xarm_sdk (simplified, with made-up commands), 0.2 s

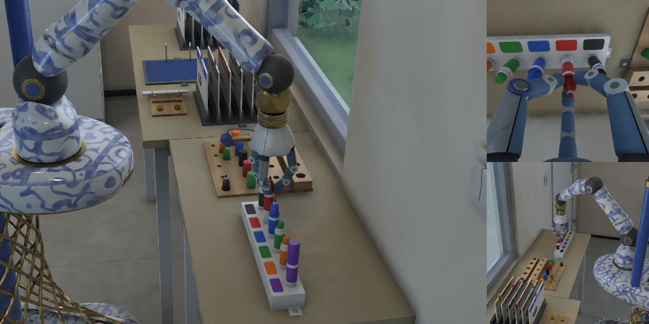R 565 -30 118, 0 4 -100, 15 99 4, 16, tips 0 -13 145, 15 8 146, -15 9 146. Base. Camera 758 -1243 867, -18 85 -49, 98 22 3
arm.set_servo_cartesian([564.8, -30.5, 118.1, 177.6, -0.5, 171.6])
arm.set_gripper_position(93)
arm.move_thumb(0.0, -13.5, 145.4)
arm.move_index(15.0, 8.1, 146.4)
arm.move_middle(-14.5, 8.6, 146.2)
base.move(0.0, 0.0, 0.0)

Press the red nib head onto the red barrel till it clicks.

arm.set_servo_cartesian([555.0, -18.2, 151.8, 178.1, -0.5, 168.5])
arm.set_gripper_position(204)
arm.move_thumb(0.0, -24.2, 145.9)
arm.move_index(22.6, 12.6, 145.9)
arm.move_middle(-22.6, 13.1, 145.7)
base.move(-0.1, -0.1, 0.0)
